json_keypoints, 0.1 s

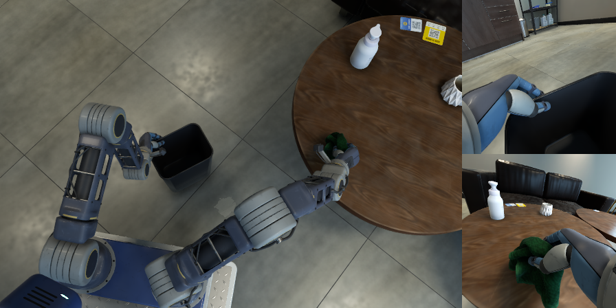R 665 -536 554, 59 21 -77, 43 -90 8, 9, tips 11 31 103, 16 51 105, 4 56 106, -11 47 103. L 691 65 253, 40 -47 -79, -76 -65 0, 0, tips 13 -32 105, 18 -43 105, 4 -43 106, -10 -43 103. Camera 170 -270 1779, 32 4 -95, 17 -98 2
{"right": {"points": [593.2, -561.7, 647.4, 658.3, -522.8, 553.3, 670.7, -549.0, 555.6], "thumb": [11.3, 31.4, 103.2], "index": [16.3, 50.6, 105.3], "middle": [4.1, 55.6, 106.5], "ring": [-10.8, 47.3, 102.7]}, "left": {"points": [642.9, 121.3, 347.1, 683.5, 58.7, 252.6, 698.7, 71.7, 252.7], "thumb": [12.7, -31.9, 104.6], "index": [17.8, -43.2, 105.1], "middle": [3.9, -42.9, 106.1], "ring": [-10.3, -43.1, 102.7]}}

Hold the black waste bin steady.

{"right": {"points": [609.9, -573.6, 623.6, 679.0, -544.4, 529.4, 686.2, -562.9, 531.1], "thumb": [18.2, 65.6, 82.9], "index": [16.4, 29.2, 95.4], "middle": [4.0, 39.4, 99.4], "ring": [-10.3, 45.6, 102.5]}, "left": {"points": [643.0, 121.4, 347.1, 683.7, 58.7, 252.7, 698.9, 71.8, 252.7], "thumb": [14.4, -45.9, 99.6], "index": [16.8, -38.4, 103.9], "middle": [4.1, -37.9, 103.8], "ring": [-10.7, -41.7, 102.3]}}
